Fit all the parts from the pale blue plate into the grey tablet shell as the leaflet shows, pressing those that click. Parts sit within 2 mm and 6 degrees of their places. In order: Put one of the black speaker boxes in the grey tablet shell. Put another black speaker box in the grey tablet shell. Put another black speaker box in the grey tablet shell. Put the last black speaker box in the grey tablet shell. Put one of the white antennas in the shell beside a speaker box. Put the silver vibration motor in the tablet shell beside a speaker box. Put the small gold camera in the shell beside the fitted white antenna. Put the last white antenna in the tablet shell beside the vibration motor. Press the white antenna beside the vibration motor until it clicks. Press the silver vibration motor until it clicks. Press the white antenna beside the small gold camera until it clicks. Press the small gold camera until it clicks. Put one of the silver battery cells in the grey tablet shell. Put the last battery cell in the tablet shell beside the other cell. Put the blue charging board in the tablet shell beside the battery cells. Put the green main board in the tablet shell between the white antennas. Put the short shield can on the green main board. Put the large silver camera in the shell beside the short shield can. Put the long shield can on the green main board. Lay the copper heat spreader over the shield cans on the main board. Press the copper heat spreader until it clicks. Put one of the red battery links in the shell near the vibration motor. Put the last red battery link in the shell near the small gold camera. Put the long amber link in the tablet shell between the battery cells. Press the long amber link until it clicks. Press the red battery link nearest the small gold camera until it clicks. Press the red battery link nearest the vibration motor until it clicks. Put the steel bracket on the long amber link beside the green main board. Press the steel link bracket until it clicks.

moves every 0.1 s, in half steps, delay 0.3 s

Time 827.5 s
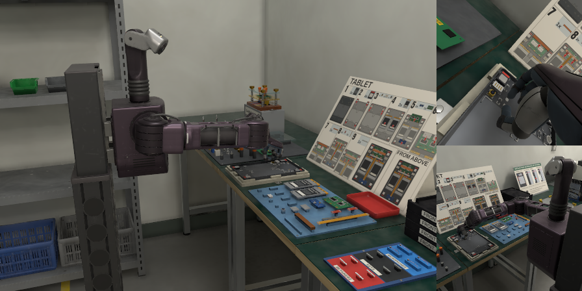C516 R549632647503599510592493539006t515527590i515553592m506537556r491535550l482534546e525583563

R489500434494460499500m500500501r500499502l500500501
R489500434496458498500r500500502l500500501
R488500435496458498500
R490500436496460498500
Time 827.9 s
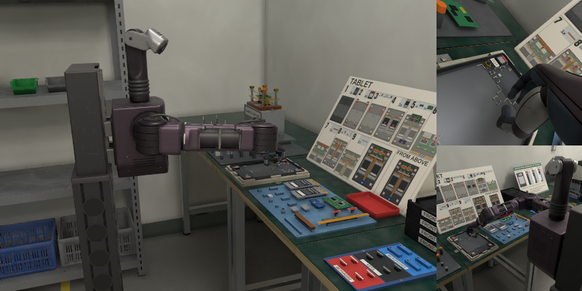C516 R546632631503600508575492566005t515527590i515552592m505536562r492534553l482533549e529580545

R490498436495460497500
R490500436495460497500e491476435
R490498436495460497500
R487500437496460498500
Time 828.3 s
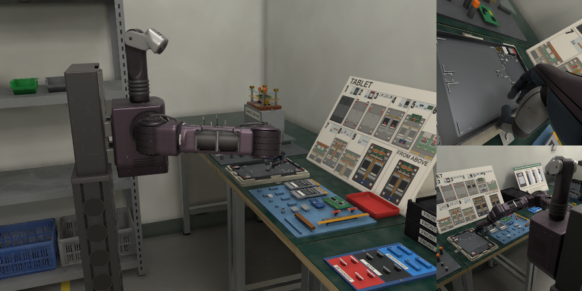C516 R545632618503600507553493585005t515527590i515552592m505536562r492534555l482533550e529578528

R488500435497460496500
R488500435496460495500
R489498434495460497500
R489498434495458497500
